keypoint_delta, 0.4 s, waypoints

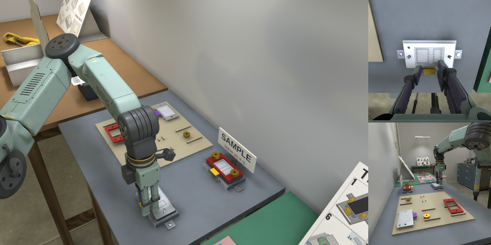R -93 630 512, 0 100 -1, 54 0 -84, 37. Base. Camera 673, 1 59 80, 100 -1 0

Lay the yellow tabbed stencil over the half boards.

R499485502501499499501499499 B500500500
